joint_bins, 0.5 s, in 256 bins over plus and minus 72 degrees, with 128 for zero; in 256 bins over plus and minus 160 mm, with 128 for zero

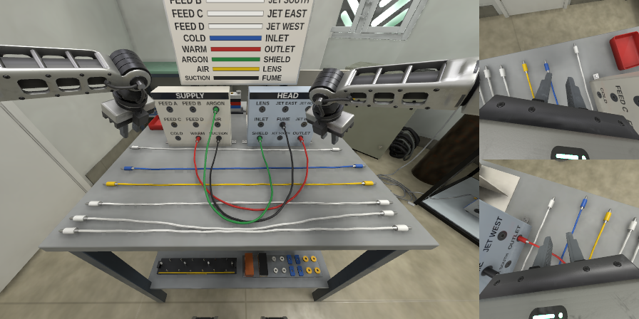R joints 110 36 -116 87 -106 86 -74, 567 -291 126, 32 -47 -82, -83 -56 0, 28. L joints 113 40 -115 86 -105 92 -74, 554 334 160, 26 51 -82, 89 -45 0, 28. Torso joints 343. Base. Head 0 40. Camera 125 0 406, 76 0 -64, 0 -100 0

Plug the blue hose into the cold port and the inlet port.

121 134 120 107 131 129 139 65 115 125 120 113 129 126 149 66 127 128 128 128 128 128
